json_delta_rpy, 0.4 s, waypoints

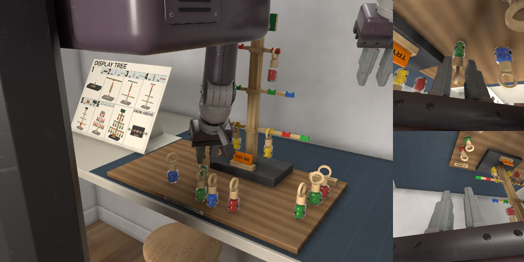R 357 -284 327, 43 26 -86, -49 87 2, 21. L 358 78 83, 32 39 -86, -77 64 0, 23. Base. Camera -295 -415 432, 74 59 -32, 62 -78 -1

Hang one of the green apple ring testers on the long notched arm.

{"right": {"position": {"x": 0.3, "y": 0.3, "z": 0.0}}, "left": {"position": {"x": 0.0, "y": -0.2, "z": 2.4}, "rotation": {"roll": -0.1, "pitch": -0.1, "yaw": -0.5}, "grip": 0.00}, "base": {"forward": 0.2, "left": 0.1, "turn_left": 0.0}}
